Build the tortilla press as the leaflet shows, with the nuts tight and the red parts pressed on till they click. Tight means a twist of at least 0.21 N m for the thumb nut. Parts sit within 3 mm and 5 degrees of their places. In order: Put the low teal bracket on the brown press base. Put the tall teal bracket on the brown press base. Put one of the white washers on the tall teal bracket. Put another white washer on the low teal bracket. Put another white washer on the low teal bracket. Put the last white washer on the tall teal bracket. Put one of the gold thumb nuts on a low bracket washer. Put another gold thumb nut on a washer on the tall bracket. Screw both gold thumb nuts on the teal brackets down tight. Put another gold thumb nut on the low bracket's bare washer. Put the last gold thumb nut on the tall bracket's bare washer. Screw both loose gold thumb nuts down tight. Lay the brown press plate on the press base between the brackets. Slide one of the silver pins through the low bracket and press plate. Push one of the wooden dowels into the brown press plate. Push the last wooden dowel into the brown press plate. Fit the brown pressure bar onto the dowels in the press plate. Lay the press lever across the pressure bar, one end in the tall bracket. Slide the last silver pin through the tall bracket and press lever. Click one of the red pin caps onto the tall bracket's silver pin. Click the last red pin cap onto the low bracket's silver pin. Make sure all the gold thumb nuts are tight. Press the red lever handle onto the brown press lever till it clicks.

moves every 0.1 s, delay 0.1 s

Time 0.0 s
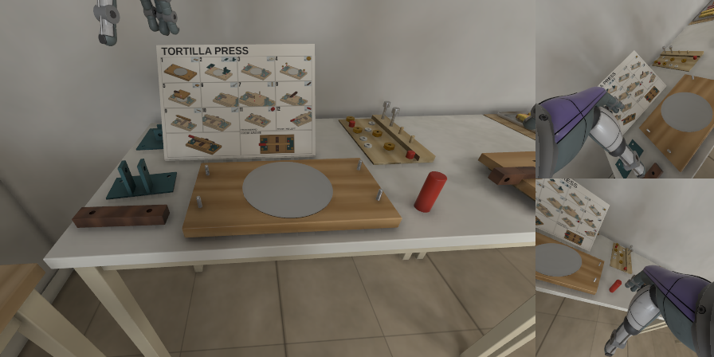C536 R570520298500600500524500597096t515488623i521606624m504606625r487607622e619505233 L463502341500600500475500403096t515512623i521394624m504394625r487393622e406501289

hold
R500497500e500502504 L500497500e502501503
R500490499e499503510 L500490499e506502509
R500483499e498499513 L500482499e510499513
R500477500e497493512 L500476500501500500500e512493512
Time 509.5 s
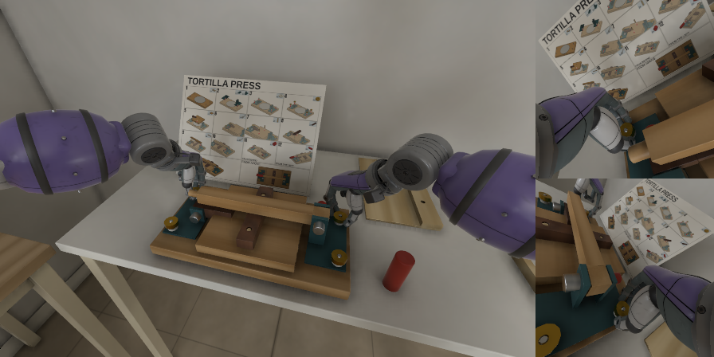C536 R543592350500600500451499587026t515523624i524564625m506564625r490541566e600545269 L456592372500600501489501401025t515475625i524437626m506435626r490460566e402532294

Rt500505499i500498499m500498499 Lt502479494i498507497m499508496r500500497
R501500499499501499500t501513498i499495498m500495498r500500498 L500500499500501500500t502476493i498509496m499510496
R501500499500506500500r500500497 L500500500500506500500t502482495i498508498m500508497r500500497
R500500500500511500500t501511498i499494498m500494498e501497500 L500500500500511500500i498509497m500509497r500500497
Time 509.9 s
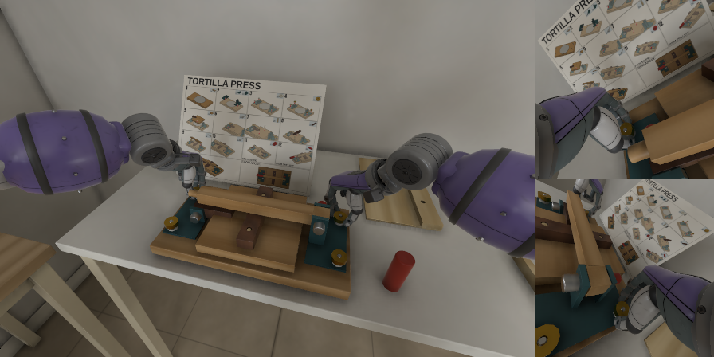C536 R543593350500600500451500587023t515525624i524562625m506563625r490541565e599545269 L457593372500600500488500401021t515472624i524438625m506435625r490460564e402532293

R500500500500513500500t501513497i499492498m499492497r500500497 L500500500500513500500t501482494
R500500500500514500500t503515496i498491497m499491496r500500497 L500500500500514500500r500500497
R501500500500515500500t504518495i498491497m499489496 L500500500500515500500
R501500501500515500500t506521494i498490496m500489495r500500497 L501500500500515500500t498482495r500499497
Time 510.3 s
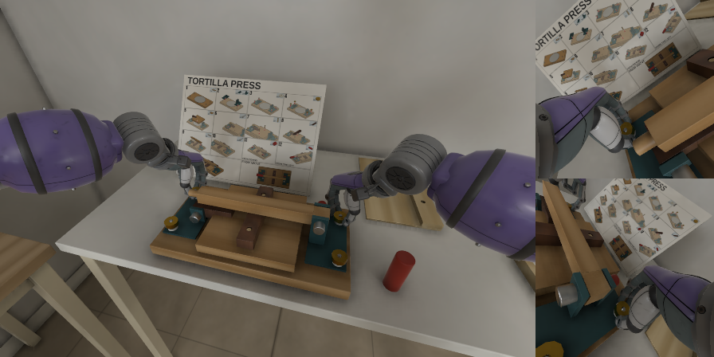C536 R543592350500600500468500595021t513526624i524561625m506563625r490541561e599544270 L456593372500600500470500405020t518472624i523437625m506436625r490460560e401532292

R501500501500515500500t507523493i498489496m500488495 L501499500500514500500t497480494i499511497
R501500500500515499500t508523493r500501497 L501499500500514500500t496478493i499512496m500509496r500499498
R501500500500515499500t509523493i497489496 L501500500500515499500t495477492i498513496m500510496r500499498
R500500500500514500500t510523493r500501498 L501500500500515499500
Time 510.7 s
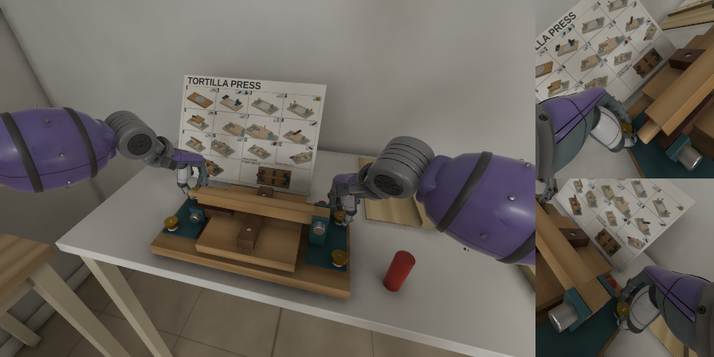C536 R543593350500600500490500599020t510526624i525561625m507561625r490541558e598545271 L457593372500600500450500413019t520471624i524438625m505437625r490459557e400532292

R500500500500515500500e494498505 L501500500500515500500t493477492r500499499
R500500500500515500500t512522493r500501499 L501500500500515501500
R500500500500514500500 L501500500500516500500t490477491m501508496r500499500
R500499500500514500500t515522493 L501500499500515500500
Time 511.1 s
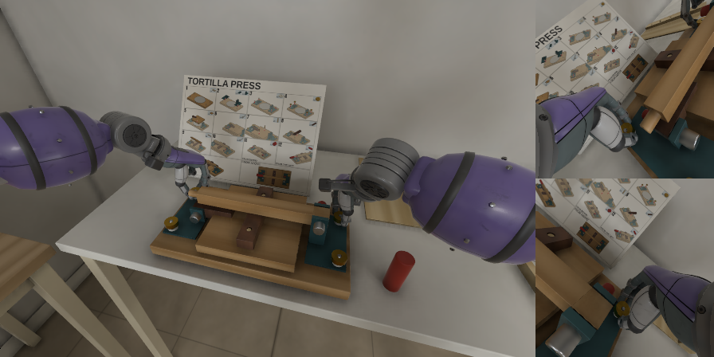C536 R543593350500600500511500599019t509527623i524561625m507561625r490542556e595545273 L457593372500600500433500425018t522471624i523438626m505438624r490457556e401533293

R500499500500509500500 L500499500500509500500t487477491
Rt517522493m499488494 L500499500500504500500
Lt486478492i499511496
Rt518523493i497489496 Lt487478492i500507497m500510496
